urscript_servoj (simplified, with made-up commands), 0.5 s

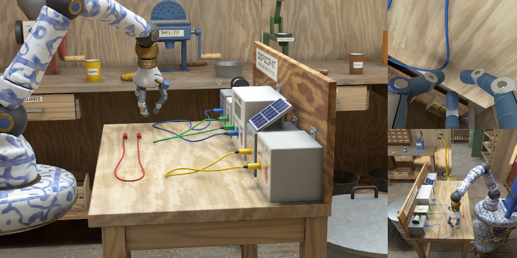R joints -4 25 37 95 -5 55 -142, 454 309 60, 1 24 -97, -100 -3 -2, 26, tips 0 -21 147, 18 10 147, -19 11 146. Torso joints 406. Base. Camera 309 -1683 474, 14 96 -23, 99 -15 -1
servoj([-0.0764, 0.4374, 0.6421, 1.6619, -0.0855, 0.9613, -2.4776])
rq_move(208)
set_thumb([0.000, -0.021, 0.147])
set_index([0.018, 0.010, 0.147])
set_middle([-0.019, 0.011, 0.146])
set_torso([0.406])
set_base([0.000, 0.000, 0.0000])

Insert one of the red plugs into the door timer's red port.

servoj([-0.0760, 0.4364, 0.6421, 1.6624, -0.0855, 0.9608, -2.4775])
set_middle([-0.019, 0.010, 0.146])
set_base([-0.034, -0.089, -0.0001])
